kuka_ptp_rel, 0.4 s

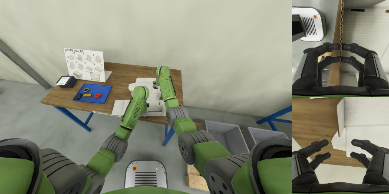R joints -9 38 16 52 140 103 68, 728 -135 87, 36 -8 -93, 5 100 -7, 52, tips 19 -34 136, 18 33 134, -18 33 135, -18 -34 135. L joints -23 -5 51 66 123 145 -34, 474 25 46, 1 -1 -100, 100 0 1, 0, tips 19 7 130, 18 -7 129, -18 -7 130, -18 8 129. Torso joints 769. Base. Head 0 52. Camera 106 0 729, 62 0 -79, 0 -100 0

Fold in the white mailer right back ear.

R: PTP_REL {A1 1.52, A2 0.25, A3 -5.34, A4 -1.51, A5 4.46, A6 -14.89, A7 6.28}
R: GRIP(26.9)
R: SET_thumb({thumb_x -0.1, thumb_y 2.6, thumb_z -0.3})
R: SET_index({index_x 0.0, index_y -13.9, index_z -0.1})
R: SET_middle({middle_x 0.0, middle_y -13.5, middle_z -0.1})
R: SET_ring({ring_x 0.0, ring_y 13.4, ring_z -0.1})
L: PTP_REL {A1 -0.03, A2 -0.15, A3 0.11, A4 0.10, A5 -0.07, A6 0.08, A7 -0.03}
L: GRIP(0.4)
